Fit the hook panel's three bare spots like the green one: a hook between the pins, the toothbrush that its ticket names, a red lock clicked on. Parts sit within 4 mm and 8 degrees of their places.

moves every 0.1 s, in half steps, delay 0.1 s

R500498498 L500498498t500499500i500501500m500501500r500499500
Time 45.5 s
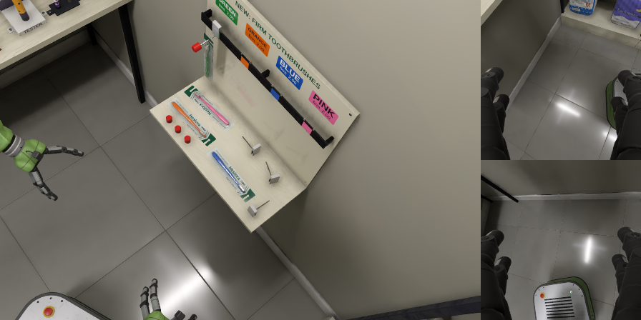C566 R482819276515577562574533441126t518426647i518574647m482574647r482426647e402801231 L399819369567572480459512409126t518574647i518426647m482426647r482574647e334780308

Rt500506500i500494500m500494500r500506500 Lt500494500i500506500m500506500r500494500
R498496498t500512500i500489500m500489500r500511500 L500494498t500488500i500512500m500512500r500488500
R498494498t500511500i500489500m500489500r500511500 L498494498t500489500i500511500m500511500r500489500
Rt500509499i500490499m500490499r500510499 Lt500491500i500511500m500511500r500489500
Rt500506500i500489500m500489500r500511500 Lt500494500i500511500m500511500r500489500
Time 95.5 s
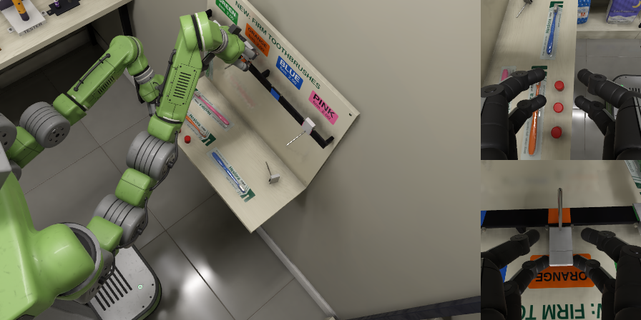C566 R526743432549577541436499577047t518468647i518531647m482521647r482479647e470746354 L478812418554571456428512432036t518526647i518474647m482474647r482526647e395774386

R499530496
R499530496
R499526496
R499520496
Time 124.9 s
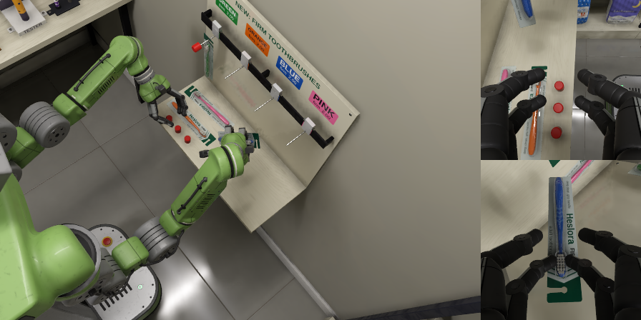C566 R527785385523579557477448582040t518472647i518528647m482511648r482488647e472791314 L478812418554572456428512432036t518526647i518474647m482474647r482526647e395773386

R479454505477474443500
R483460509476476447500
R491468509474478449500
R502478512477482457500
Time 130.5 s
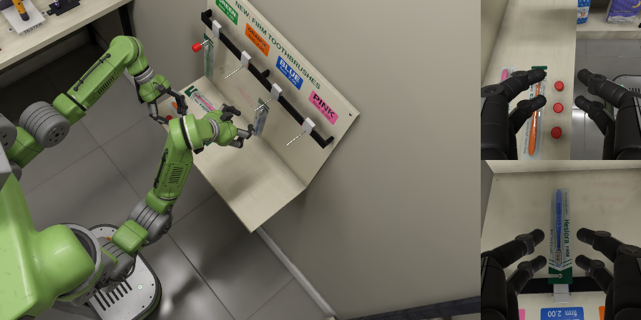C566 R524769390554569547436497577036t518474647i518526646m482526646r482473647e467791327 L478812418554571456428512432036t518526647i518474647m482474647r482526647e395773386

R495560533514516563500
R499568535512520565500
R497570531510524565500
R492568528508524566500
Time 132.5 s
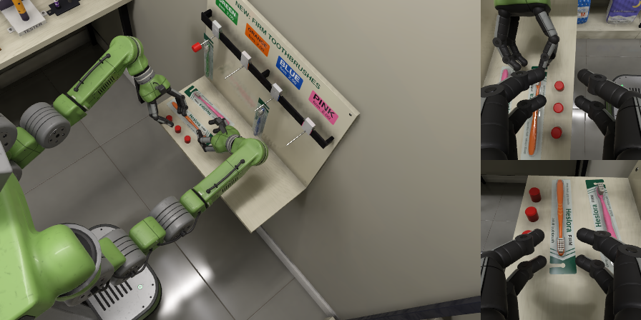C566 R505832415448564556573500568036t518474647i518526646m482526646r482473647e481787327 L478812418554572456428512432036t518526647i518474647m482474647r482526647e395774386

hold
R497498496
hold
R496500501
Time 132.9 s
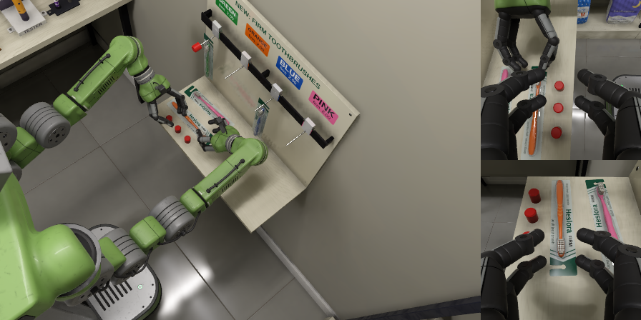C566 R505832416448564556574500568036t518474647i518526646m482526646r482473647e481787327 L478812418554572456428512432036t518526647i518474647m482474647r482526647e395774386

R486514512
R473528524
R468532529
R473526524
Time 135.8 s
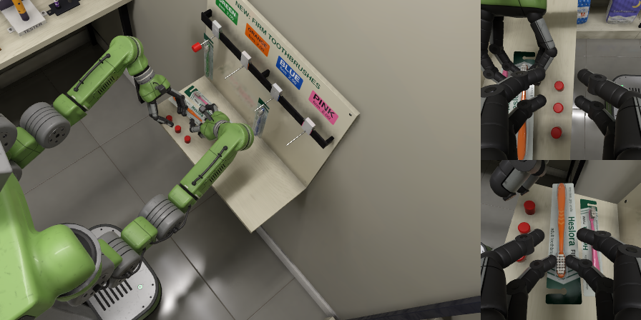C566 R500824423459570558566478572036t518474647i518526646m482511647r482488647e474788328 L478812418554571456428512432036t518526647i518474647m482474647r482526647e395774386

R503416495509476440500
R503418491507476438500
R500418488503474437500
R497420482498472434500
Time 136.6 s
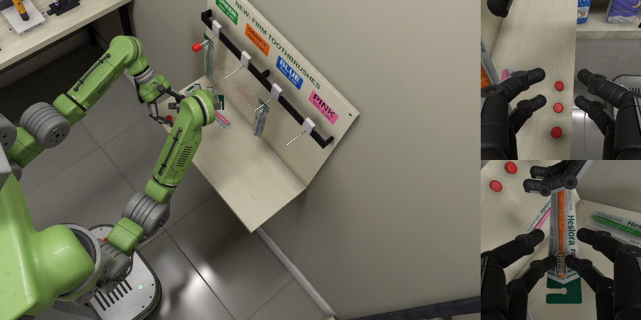C566 R502789419511581557489444582036t518474647i518526646m482511647r482488647e464785330 L478812418554571456428512432036t518526647i518474647m482474647r482526647e395774386

R492444475478472437500
R495452479475474441500
R500460484473476443500
R509472493474478451500
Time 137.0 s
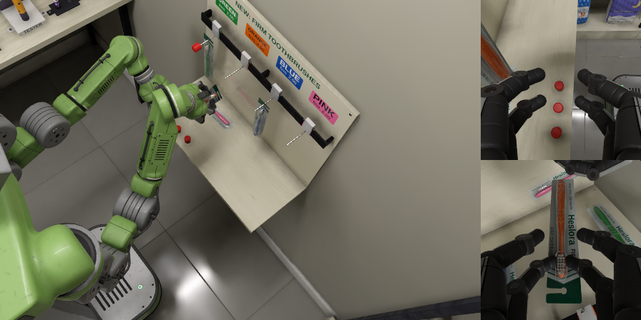C566 R501778414536578550452469582036t518474647i518526646m482511647r482488647e458785333 L478812418554571456428512432036t518526647i518474647m482474647r482526647e395774386

R516480502476482461500
R524488513484490474500
R527494518492496485500
R518498511
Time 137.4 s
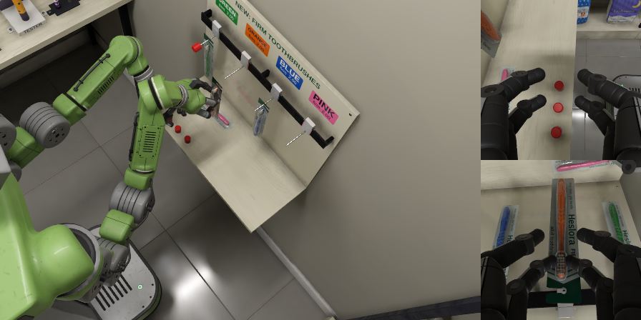C566 R504774414551574544438496578036t518474647i518526646m482511647r482488647e455784337 L478812418554571456428512432036t518526647i518474647m482474647r482526647e395774386

Re506504515
R499496496
hold
hold
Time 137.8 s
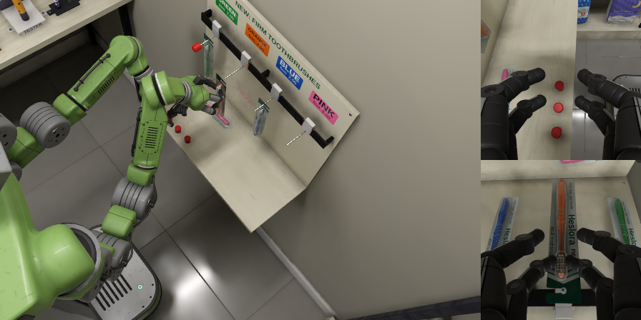C566 R507773416554573543437501578036t518474647i518526646m482511647r482488647e456784339 L478812418554571456428512432036t518526647i518474647m482474647r482526647e395774386

R504500499500502498500
R508500501498504498500
R511500504
R513498508
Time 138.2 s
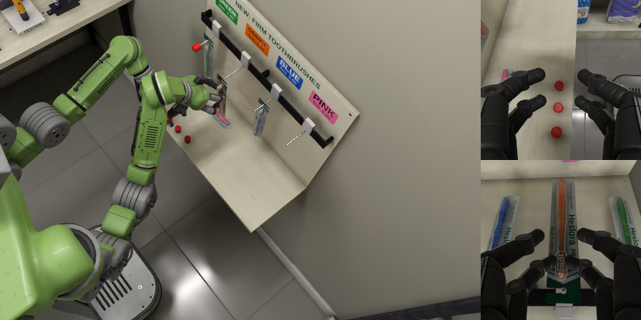C566 R508773416555573542438502578036t518474647i518526646m482511647r482488647e456784340 L478812418554571456428512432036t518526647i518474647m482474647r482526647e395774386

R518498511
R522498515
R525498516
R523498517
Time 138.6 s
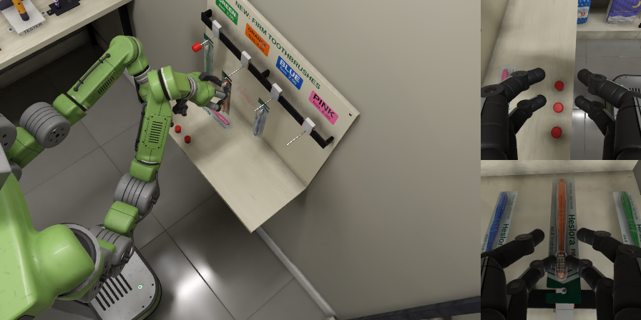C566 R512773419555573541438502579036t518474647i518526646m482511647r482488647e458782342 L478812418554571456428512432036t518526647i518474647m482474647r482526647e395774386

R520498513
R516498510
R509496505
R502498500
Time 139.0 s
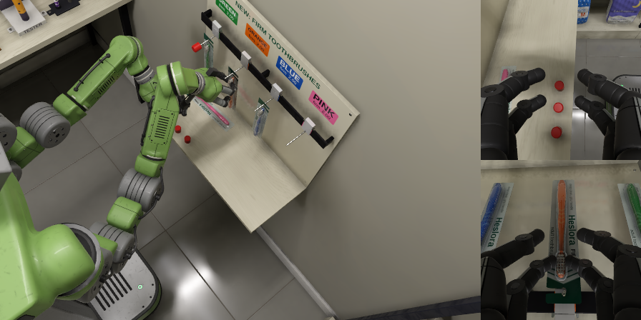C566 R516773423555573541438502579036t518474647i518526646m482511647r482488647e461779344 L478812418554571456428512432036t518526647i518474647m482474647r482526647e395774386

hold
hold
hold
hold
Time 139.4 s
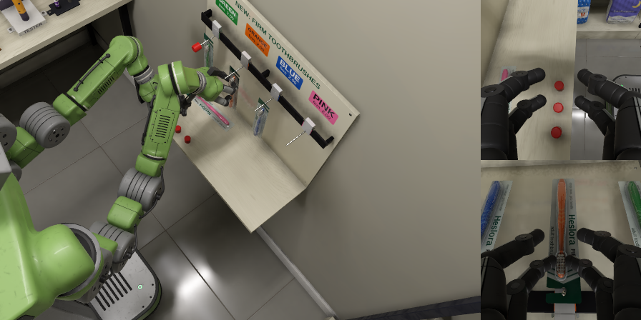C566 R517773423555573541438502579036t518474647i518526646m482511647r482488647e461779344 L478812418554571456428512432036t518526647i518474647m482474647r482526647e395774386

hold
R499500496
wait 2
R499498496m500510500r500490500
Rm500511499r500489499
Rm500510498r500490498
Rm500513500r500488500
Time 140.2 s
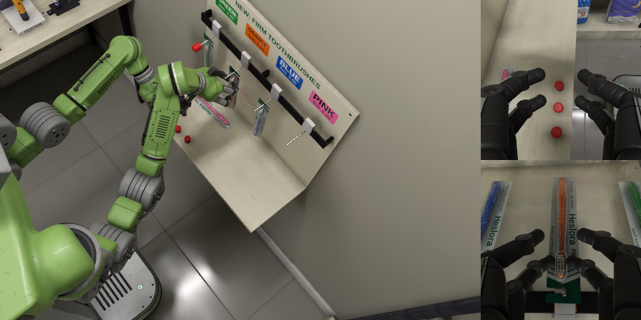C566 R517773423555573541438502579036t518474647i518526646m482517646r482483647e461779344 L478812418554571456428512432036t518526647i518474647m482474647r482526647e395774386

Rm500507501r500493500
Rr500497501
Rm500500501
hold
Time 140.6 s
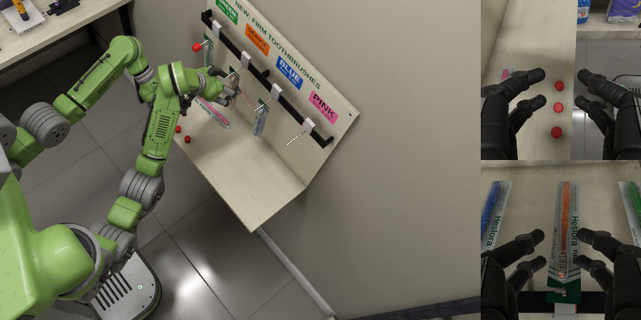C566 R517773423555573541438502579036t518474647i518526646m482527646r482473646e461779344 L478812418554571456428512432036t518526647i518474647m482474647r482526647e395774386

Rm500499500
hold
hold
hold
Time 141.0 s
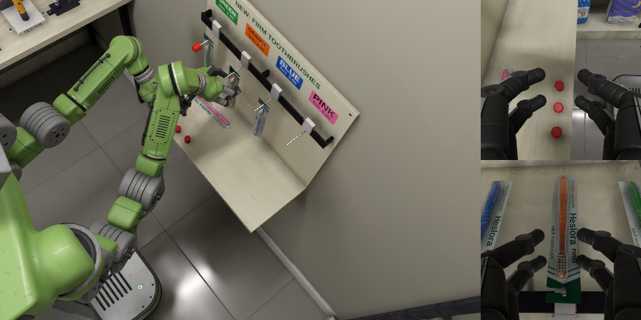C566 R517773423555573541438502579036t518474647i518526646m482526647r482473647e461779344 L478812418554571456428512432036t518526647i518474647m482474647r482526647e395774386

hold
hold
hold
hold
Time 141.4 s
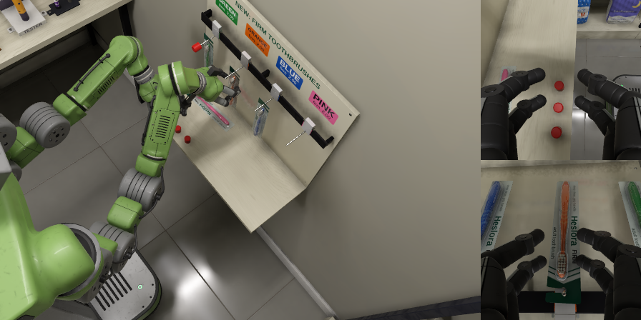C566 R517773423555573541438502579036t518474647i518526646m482526647r482473647e461779344 L478812418554571456428512432036t518526647i518474647m482474647r482526647e395774386

hold
hold
hold
hold
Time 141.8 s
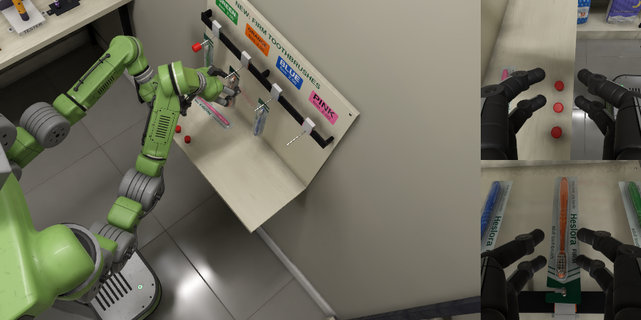C566 R517773423555573541438502579036t518474647i518526646m482526647r482473647e461779344 L478812418554571456428512432036t518526647i518474647m482474647r482526647e395774386

hold
hold
hold
hold
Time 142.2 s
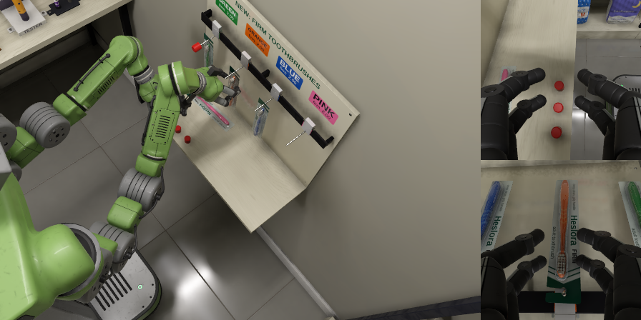C566 R517773423555573541438502579036t518474647i518526646m482526647r482473647e461779344 L478812418554571456428512432036t518526647i518474647m482474647r482526647e395774386

hold
R497496494 L500500500
R481488481 L501502518
R460478464502500500500 L500508542
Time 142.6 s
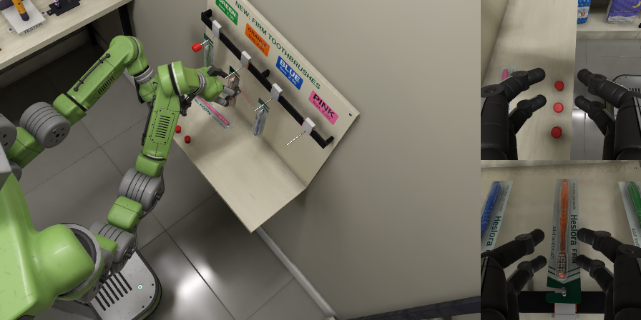C566 R517773423555573541438502579036t518474647i518526646m482526647r482473647e461779344 L478812418554571456428512432036t518526647i518474647m482474647r482526647e395774386

R445466444507504503500 L502512566500496498500
R446464427514508510500 L504520582497494496500
R484476407523516519500 L508522590497492494500
R530492392528520524500 L510524590497490494500
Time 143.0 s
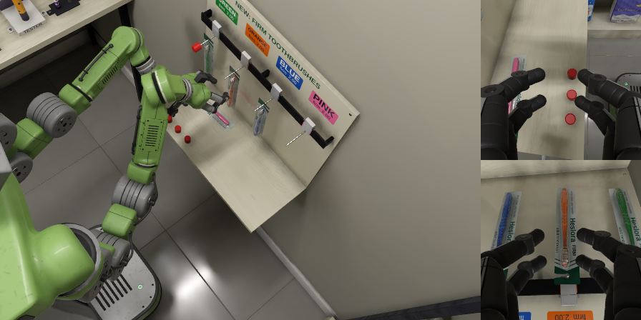C566 R507768413554572544440496580036t518474647i518526646m482526647r482474647e457782339 L479815431555570455429512430036t518526647i518474647m482474647r482526647e399774395

R566506387529520528500 L513526587497490496500
R580512391528520526500 L517530584499488496500
R587516396526520526500 L518532580499488494500
R588518400524518525500 L519534570499490494500
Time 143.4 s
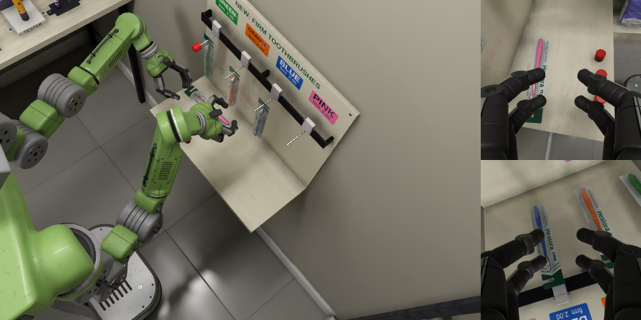C566 R517768392548571551454471584036t518474647i518526646m482526647r482474647e463787323 L482820449560567457434512426036t518526647i518474647m482474647r482526647e404772410

R590518403524516525500 L522534551499490494500
R591518405524516523500 L525534531499490496500
R593520405522518525500 L526532510500492498500
R595522407520518525500 L526524498
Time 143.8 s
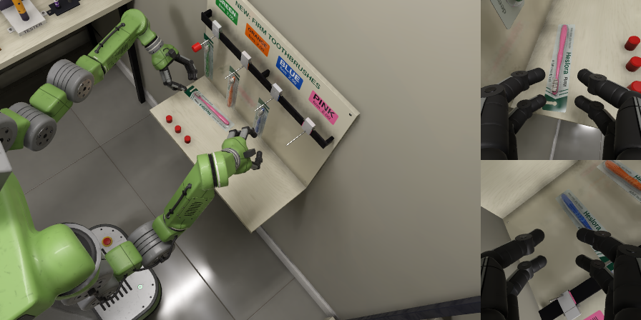C566 R536772373542570558471449581036t518474647i518526646m482526647r482474647e470789309 L486828461565564459439512422036t518526647i518474647m482474647r482526647e408771420

R597522408520516525500 L517514493
R597522408522516527500e528492473 L507504495500498498500e503520495
R594520413522516527500
R589518418520516527500
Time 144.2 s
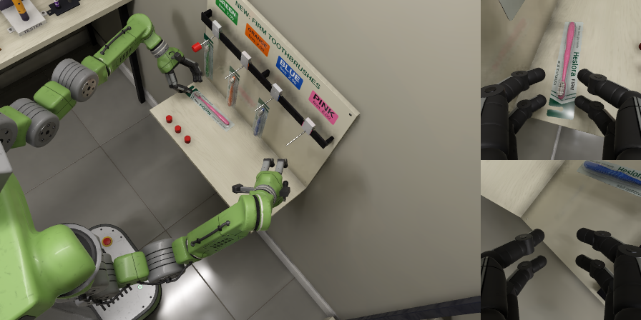C566 R556777355536568564492434575036t518474647i518526646m482526647r482474647e479787298 L490831461567563460441512421036t518526647i518474647m482474647r482526647e410773421

R576516430518516526500 L498496498502500500500
R562514444516514524500 L498498498
R541510461514512522500
R524504474511510519500
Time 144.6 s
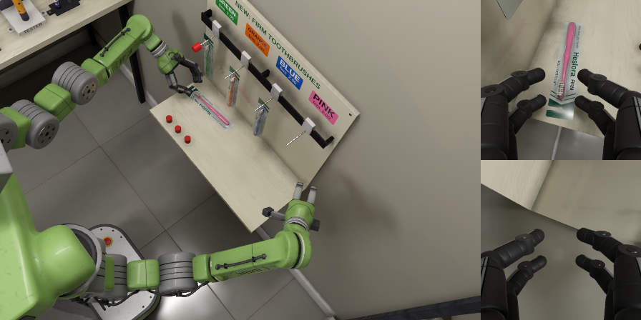C566 R570780342530565569510425566036t518474647i518526646m482526647r482474647e489782290 L490832460567563460441513420036t518526647i518474647m482474647r482526647e409775420

R508502489506508511500
R500498498
R496498501
hold
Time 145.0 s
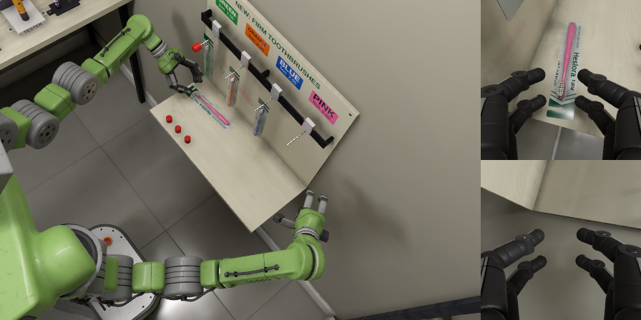C566 R575781337527564572523423560036t518474647i518526646m482526647r482474647e491779289 L490831461567563460441513420036t518526647i518474647m482474647r482526647e409775420

hold
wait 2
R496498501
hold
hold
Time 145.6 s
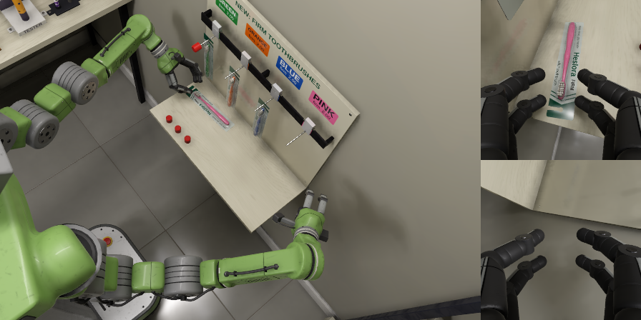C566 R575781337527564572523423560036t518474647i518526646m482526647r482474647e491780289 L490831461567563460441513420036t518526647i518474647m482474647r482526647e410775420

hold
Re502498502 L512516488e510514498
L527532480
L533538475498500500500
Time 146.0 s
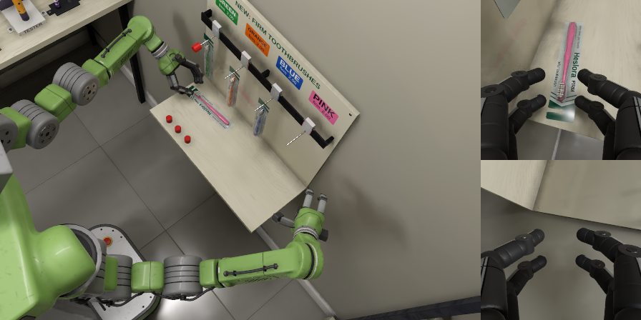C566 R575781338527564571523423560036t518474647i518526646m482526647r482474647e491779289 L492834459567563460441513420036t518526647i518474647m482474647r482526647e410775420

L530526481
L514516488500498500500
hold
L495498497
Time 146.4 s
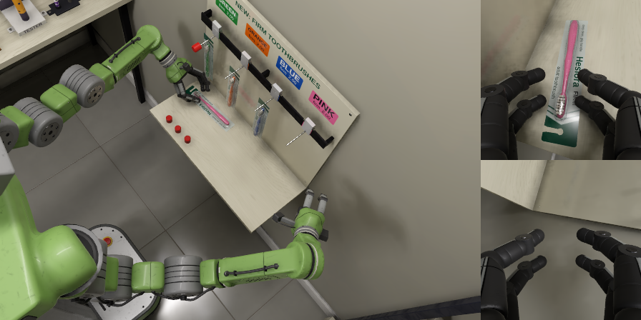C566 R575781338527564571523423560036t518474647i518526646m482526647r482474647e491779289 L497839456567563460441512420036t518526647i518474647m482474647r482526647e414777420

hold
Lm500510500r500492500
Lm500512501r500489501
Lm500512500r500488501
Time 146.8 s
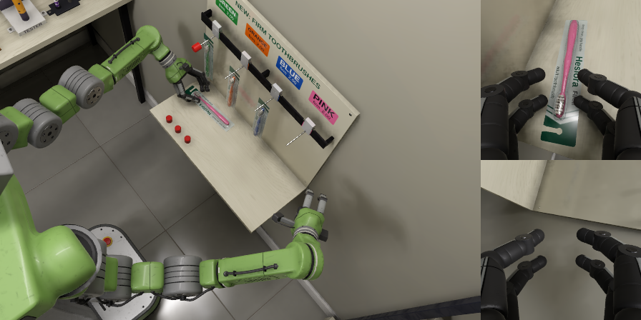C566 R575781338527564572523423560036t518474647i518526646m482526647r482474647e491779289 L497839456567563460441512420036t518526647i518474647m482478647r482523647e413778419

Lm500510500r500489500
Lm500506499
Lm500505499r500494498
Lm500507498r500491497
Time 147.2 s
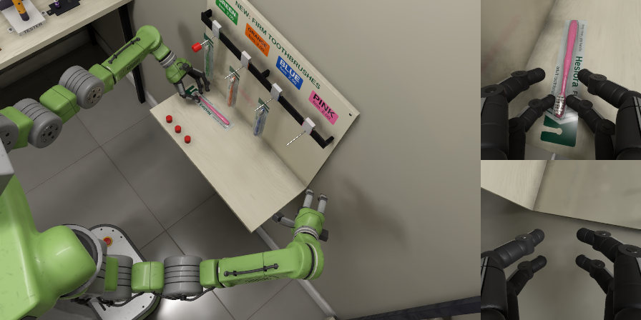C566 R575781338527564572523423560036t518474647i518526646m482526647r482474647e491779289 L497839456567563460441512420036t518526647i518474647m482487648r482513648e413778419

Lm500510497r500489495
Lm500513495r500486494
Lm500515494r500484493
Lm500517493r500483492
Lm500519491r500481491
hold
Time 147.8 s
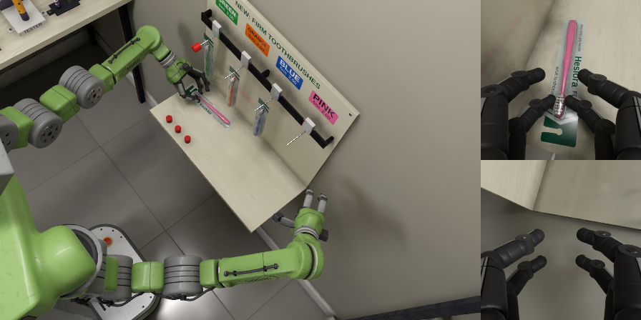C566 R575781338527564572523423560036t518474647i518526646m482526647r482474647e491779289 L497839456567563460441512420036t518526647i518474647m482488648r482512647e413778419

hold
hold
L497478492
L497462480500504500500
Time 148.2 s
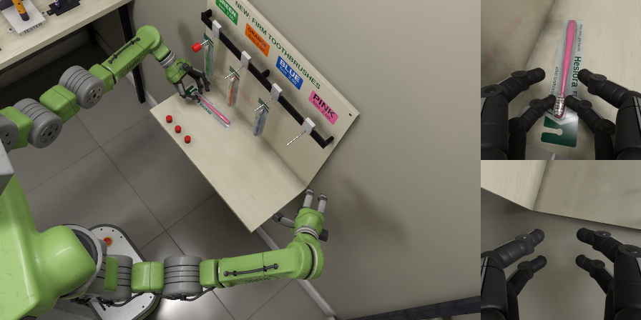C566 R575781338527564572523423560036t518474647i518526646m482526647r482474647e491779289 L497839456567563460441512420036t518526647i518474647m482488647r482512647e413778419

L501464451508514499500e494518462
R498498498 L506476420520524497500e496536444
L514474403530532495500m500503499r500496499
L519464400534536495500m500505498r500494498
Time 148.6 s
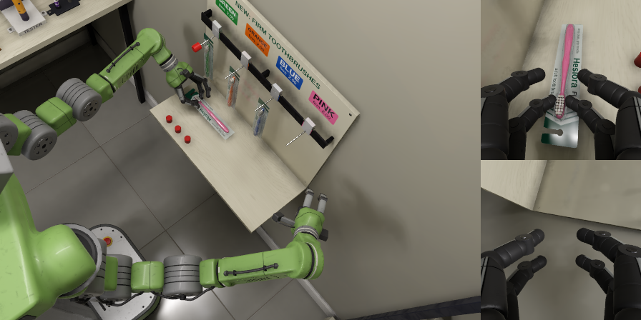C566 R575781338527564571523424560036t518474647i518526646m482526647r482474647e491779289 L497833447564565459435517426036t518526647i518474647m482489647r482512647e411782411

L525456399536538495500m500507498r500492497
L531450400535536493500m500509497r500489496
L534444404535536493500m500512496r500486495
L534440408537534492500m500514495r500484493
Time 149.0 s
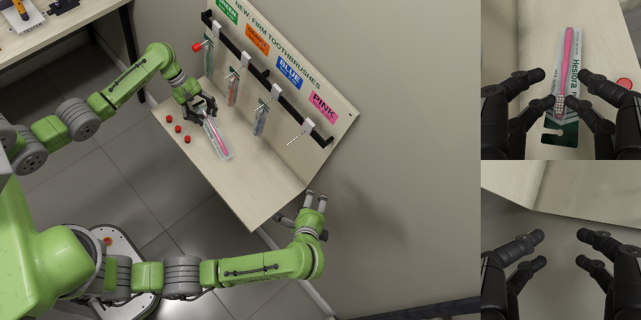C566 R575781338527564572523423560036t518474647i518526646m482526647r482474647e491779289 L504824425556574463419538455036t518526647i518474647m482488647r482512648e412786397

L537434409539532492500
L539430409539532492500
L541428411539532492500m500503499r500497499
L543426412541530492500m500506497r500496498
